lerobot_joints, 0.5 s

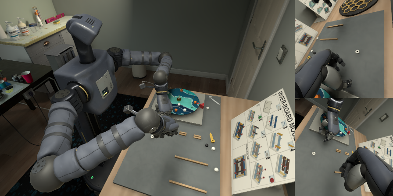R joints 95 61 -76 103 113 -73 -27, 506 -211 186, 0 0 -100, 34 94 0, 0, tips 21 44 80, 17 48 124, 6 44 75, -10 40 66, -23 39 60. L joints 79 31 -78 117 73 -70 38, 434 -17 73, -18 -2 -98, -63 77 10, 26, tips 15 -18 125, 15 -75 125, 6 -44 74, -10 -40 66, -21 -39 59. Torso joints 633. Base. Camera 609 -623 742, -28 72 -64, 95 32 -5
{"right_j1.pos": 94.7, "right_j2.pos": 60.9, "right_j3.pos": -76.4, "right_j4.pos": 103.2, "right_j5.pos": 112.6, "right_j6.pos": -73.2, "right_j7.pos": -26.9, "right_grip.pos": 0, "right_thumb_x.pos": 21.1, "right_thumb_y.pos": 44.4, "right_thumb_z.pos": 80.1, "right_index_x.pos": 17.2, "right_index_y.pos": 47.7, "right_index_z.pos": 124.5, "right_middle_x.pos": 6.0, "right_middle_y.pos": 43.6, "right_middle_z.pos": 74.7, "right_ring_x.pos": -10.2, "right_ring_y.pos": 40.2, "right_ring_z.pos": 66.4, "right_little_x.pos": -22.5, "right_little_y.pos": 39.2, "right_little_z.pos": 59.7, "left_j1.pos": 79.0, "left_j2.pos": 31.2, "left_j3.pos": -77.6, "left_j4.pos": 117.5, "left_j5.pos": 72.6, "left_j6.pos": -70.0, "left_j7.pos": 38.2, "left_grip.pos": 28, "left_thumb_x.pos": 15.0, "left_thumb_y.pos": -17.7, "left_thumb_z.pos": 124.7, "left_index_x.pos": 15.2, "left_index_y.pos": -74.6, "left_index_z.pos": 125.5, "left_middle_x.pos": 6.2, "left_middle_y.pos": -43.8, "left_middle_z.pos": 74.3, "left_ring_x.pos": -10.0, "left_ring_y.pos": -40.4, "left_ring_z.pos": 66.1, "left_little_x.pos": -21.3, "left_little_y.pos": -39.3, "left_little_z.pos": 59.2, "t1.pos": 632.9, "forward.pos": 0.0, "left.pos": 0.0, "turn_left.pos": 0.0}

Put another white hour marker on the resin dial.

{"right_j1.pos": 94.2, "right_j2.pos": 61.2, "right_j3.pos": -76.6, "right_j4.pos": 103.6, "right_j5.pos": 112.4, "right_j6.pos": -72.7, "right_j7.pos": -27.0, "right_grip.pos": 0, "right_thumb_x.pos": 21.0, "right_thumb_y.pos": 44.5, "right_thumb_z.pos": 79.9, "right_index_x.pos": 17.3, "right_index_y.pos": 47.4, "right_index_z.pos": 124.4, "right_middle_x.pos": 6.0, "right_middle_y.pos": 43.6, "right_middle_z.pos": 74.6, "right_ring_x.pos": -10.2, "right_ring_y.pos": 40.2, "right_ring_z.pos": 66.3, "right_little_x.pos": -22.5, "right_little_y.pos": 39.2, "right_little_z.pos": 59.6, "left_j1.pos": 76.4, "left_j2.pos": 26.5, "left_j3.pos": -76.1, "left_j4.pos": 105.7, "left_j5.pos": 87.9, "left_j6.pos": -67.9, "left_j7.pos": 21.3, "left_grip.pos": 15, "left_thumb_x.pos": 14.9, "left_thumb_y.pos": -25.8, "left_thumb_z.pos": 124.7, "left_index_x.pos": 15.3, "left_index_y.pos": -67.1, "left_index_z.pos": 125.5, "left_middle_x.pos": 6.2, "left_middle_y.pos": -43.4, "left_middle_z.pos": 74.7, "left_ring_x.pos": -10.1, "left_ring_y.pos": -40.5, "left_ring_z.pos": 66.3, "left_little_x.pos": -21.0, "left_little_y.pos": -39.4, "left_little_z.pos": 58.6, "t1.pos": 637.5, "forward.pos": 0.0, "left.pos": 0.0, "turn_left.pos": 0.0}
